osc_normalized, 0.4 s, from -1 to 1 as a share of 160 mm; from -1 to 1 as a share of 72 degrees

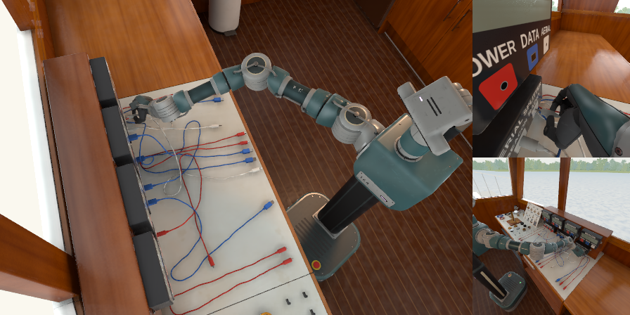R 499 -755 878, 49 -21 -85, -37 -93 1, 2, tips 17 34 106, 18 57 108, 7 45 63, -10 43 56, -22 42 51. Base. Camera 745 -9 1985, -35 -30 -89, -76 64 8

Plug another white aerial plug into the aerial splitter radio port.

[0.009, -0.002, 0.000, 0.006, -0.002, -0.001, 1.00, -0.001, 0.020, -0.008, 0.000, -0.016, -0.007, 0.000, 0.000, 0.000, 0.000, 0.000, 0.000, 0.000, 0.000, 0.000, 0.000, 0.000, -0.001]
